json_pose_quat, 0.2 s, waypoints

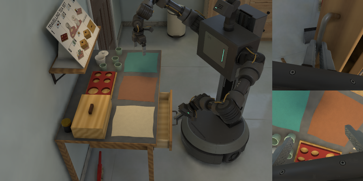R 519 -293 1009, 0 0 -100, 0 100 0, 110. L 479 109 684, 54 -36 -76, 64 -41 65, 10. Base. Camera 1207 1107 2083, -30 -67 -68, -88 46 -6
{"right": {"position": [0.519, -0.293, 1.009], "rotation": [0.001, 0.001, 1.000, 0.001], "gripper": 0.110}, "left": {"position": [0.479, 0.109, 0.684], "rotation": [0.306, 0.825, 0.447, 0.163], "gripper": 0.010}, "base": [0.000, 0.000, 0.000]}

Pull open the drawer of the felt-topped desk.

{"left": {"position": [0.457, 0.125, 0.683], "rotation": [0.305, 0.827, 0.444, 0.161], "gripper": 0.007}}
